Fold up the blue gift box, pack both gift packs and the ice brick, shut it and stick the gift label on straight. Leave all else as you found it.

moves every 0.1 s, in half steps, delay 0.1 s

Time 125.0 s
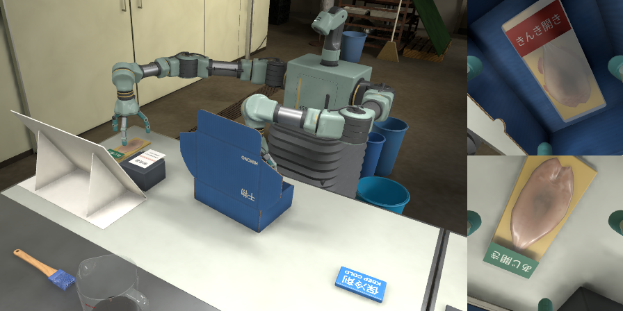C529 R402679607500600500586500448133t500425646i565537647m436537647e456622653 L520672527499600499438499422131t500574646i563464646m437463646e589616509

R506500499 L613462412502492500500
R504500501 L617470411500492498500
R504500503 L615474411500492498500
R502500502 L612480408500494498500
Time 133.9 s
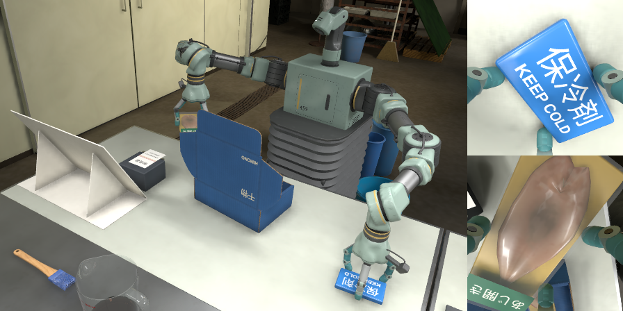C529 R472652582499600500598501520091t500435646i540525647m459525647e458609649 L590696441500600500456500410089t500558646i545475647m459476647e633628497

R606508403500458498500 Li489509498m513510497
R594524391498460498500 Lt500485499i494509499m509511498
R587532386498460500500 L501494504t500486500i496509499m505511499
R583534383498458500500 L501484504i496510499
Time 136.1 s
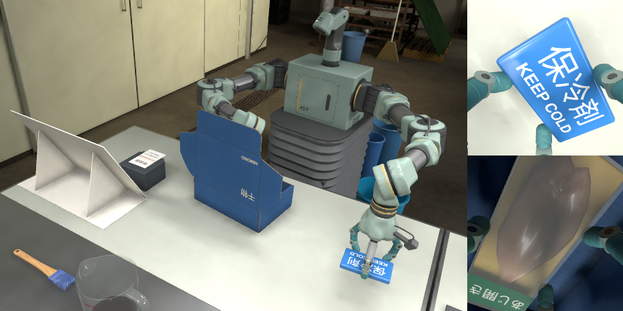C529 R516690530500600500564500577091t500434646i540525647m458525647e481628591 L591677441500600500456500410080t500559646i537478646m465478646e634618498

L499496508
hold
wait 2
Rt500512501i498492499m502495500
Rt500504501i499497500m500498500 L496494510
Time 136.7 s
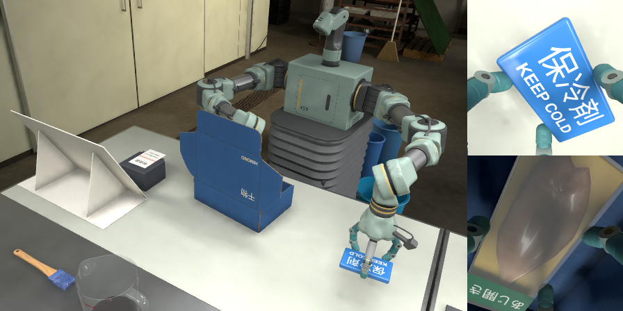C529 R516690530500600500564500577091t500434646i540525647m458525647e481628591 L590677442500600500456500410080t500559646i537478646m465478646e634618498

R500496502t500499500i501500500m499500500 L479490543500502500500
Rt500498500i502501500m498501500 L458484585500506500500
Rt500498500i504501500m496501500 L441480618500508500500
Rt500497500i505501500m495501500 L433478633498508500500e520498501
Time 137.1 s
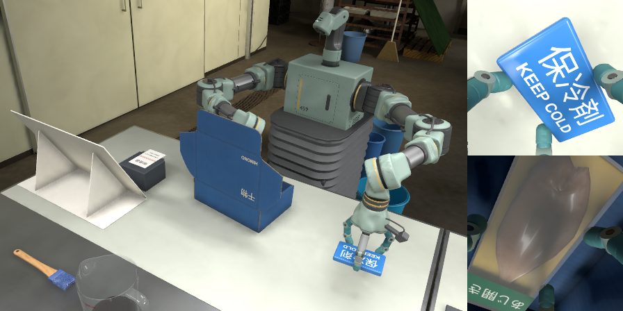C529 R516690530500600500564500577096t500431646i541527647m458527647e481628591 L586676449500600500454500411080t500559646i537478646m465478646e637617498

Rt500492500i518508500m483508500 L430478639500508500500
R499494504t500488499i523511499m479511499 L430478639500508500500
R499460504t500495500i516508499m485508499 L428478638502508500500
R499414504t500502500m494503499 L424478638502510500500
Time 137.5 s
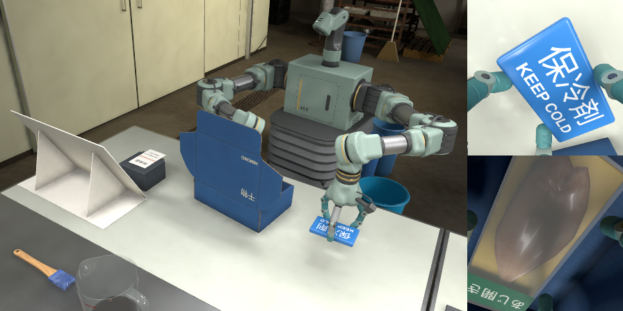C529 R516690530500600500564500577130t500420646i560536647m440535647e481628591 L574673472500600500450500413080t500559646i537478646m465478646e640616498

R494376513491504493500t500507501i501500500e485442520 L416478633502510500500
R486362524482510483500 L408478625500510500500
R471364544472516471500 L397480615500508500500
R458370558465522462500 L386480608500508500500
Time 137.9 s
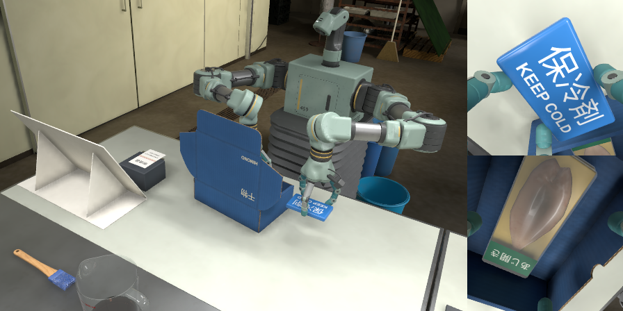C529 R515671531505600494566501575130t500426646i563537646m437536646e479619595 L560670493500600500445500416080t500559646i537478646m465478646e632614498

R448378571462524458500 L381480603502508500500
R446382576463526454500 L379480599500508500500
R443384578463524452500 L382480597500508502500
R444384576465524450500 L382482597500508502500
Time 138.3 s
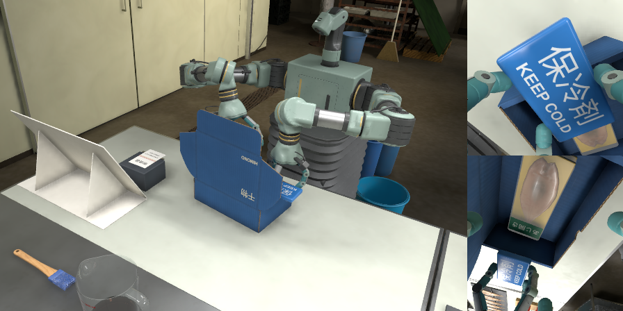C529 R507650542527592471576499565130t500427647i563537646m437536646e465620616 L540667510501600500441500419080t500559646i537478646m465478646e612613501

R437388567466522448500 L384492595500508502500
R429392554468520446500 L386508592500508500500
R415414515468520444500 L414552572
R401442470471518443500 L448594545
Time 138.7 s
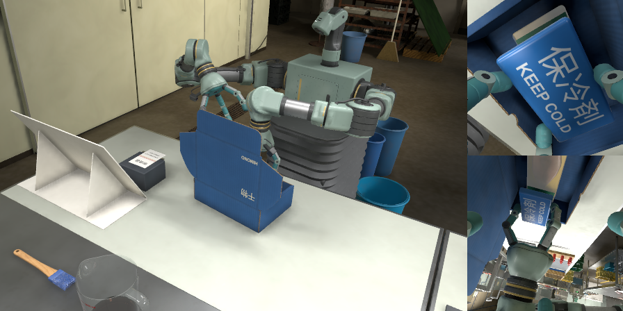C529 R496631552547572449582487556130t500427647i563537646m437536646e458626637 L520667526501600500438500422080t500559646i537478646m465478646e591611509

R395472431471516443500 L479598519
R395490409471514443500 L497572504
R396498403471512443500 L502542500
R397502407472510443500 L504526503
